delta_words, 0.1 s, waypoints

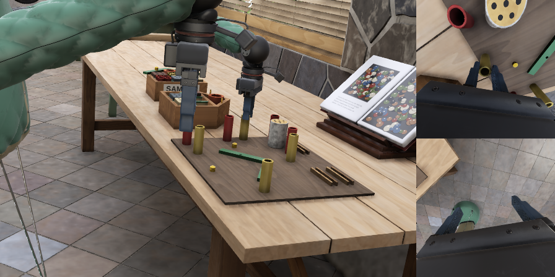R -12 234 867, 0 100 0, -1 0 -100, 110. L 166 438 1674, 0 100 0, -35 0 -94, 27. Camera 1310, 3 30 95, 100 -9 0

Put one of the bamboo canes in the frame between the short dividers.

R right 0 tipaway 0 L right 0 tipaway 0 close 6
